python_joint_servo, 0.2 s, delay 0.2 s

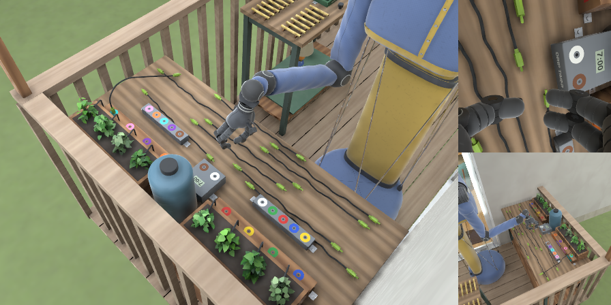R joints 5 -1 11 113 -24 -99 28, 704 -319 932, 30 -9 -95, 91 -27 32, 24, tips 0 -24 159, 15 23 160, -15 22 160. Torso joints 942. Base. Camera 1377 342 2195, -41 -41 -81, -70 71 0
arm.servo_j([0.081, -0.016, 0.196, 1.964, -0.417, -1.730, 0.493])
arm.gripper.move(0.024)
arm.move_thumb(0.000, -0.024, 0.159)
arm.move_index(0.015, 0.023, 0.160)
arm.move_middle(-0.015, 0.022, 0.160)
torso.move(0.942)
base.move(0.000, 0.000, 0.000)

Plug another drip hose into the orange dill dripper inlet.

arm.servo_j([0.160, -0.088, 0.185, 1.808, -0.472, -1.860, 0.295])
arm.move_thumb(0.000, -0.024, 0.158)
arm.move_middle(-0.015, 0.023, 0.160)
